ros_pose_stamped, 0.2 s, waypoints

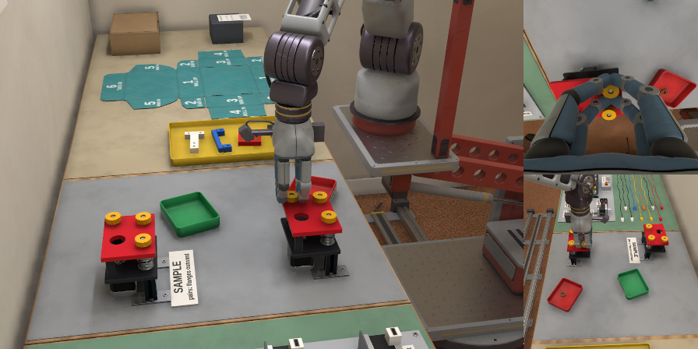R 637 456 918, -1 -1 -100, -8 -100 1, 0, tips 18 -6 146, 18 5 147, -18 5 147, -18 -5 146. Camera 839 1392 1502, -14 -86 -50, -99 16 0
pose: {position: {x: 0.6366, y: 0.4559, z: 0.9178}, orientation: {x: 0.999, y: -0.039, z: -0.004, w: 0.005}}
gripper: {position: 0.0000}
thumb: {thumb_x: 0.0183, thumb_y: -0.0056, thumb_z: 0.1464}
index: {index_x: 0.0184, index_y: 0.0046, index_z: 0.1465}
middle: {middle_x: -0.0184, middle_y: 0.0049, middle_z: 0.1468}
ring: {ring_x: -0.0184, ring_y: -0.0053, ring_z: 0.1464}

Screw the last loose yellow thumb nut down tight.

pose: {position: {x: 0.6367, y: 0.4559, z: 0.9179}, orientation: {x: 0.980, y: -0.199, z: 0.000, w: 0.005}}
thumb: {thumb_x: 0.0183, thumb_y: -0.0076, thumb_z: 0.1454}
index: {index_x: 0.0184, index_y: 0.0056, index_z: 0.1445}
middle: {middle_x: -0.0184, middle_y: 0.0049, middle_z: 0.1448}
ring: {ring_x: -0.0184, ring_y: -0.0053, ring_z: 0.1444}
